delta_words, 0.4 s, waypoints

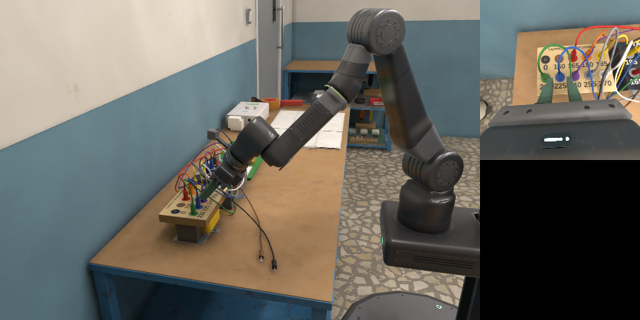R -104 485 965, -62 77 18, 25 -2 97, 26. Base. Camera 628, -1 38 93, 100 3 0

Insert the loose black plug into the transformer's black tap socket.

R right 54 up 39 near 14 tipnear 7 cw 6 tipright 6 close 3
